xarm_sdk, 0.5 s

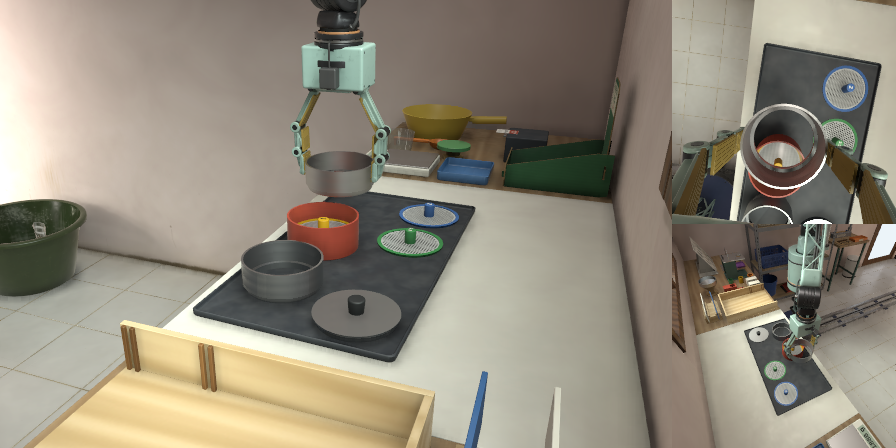R 782 -482 126, 2 -1 -100, 0 -100 1, 136. Base. Camera -283 -877 487, 86 33 -39, 36 -93 1
arm.set_servo_cartesian([782.3, -482.1, 125.7, 179.4, -1.1, 0.1])
arm.set_gripper_position(657)
base.move(0.0, 0.0, 0.0)

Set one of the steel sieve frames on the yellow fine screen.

arm.set_servo_cartesian([702.2, -479.6, 108.0, 179.9, -0.1, 0.1])
arm.set_gripper_position(579)
base.move(-0.1, 0.1, 0.0)
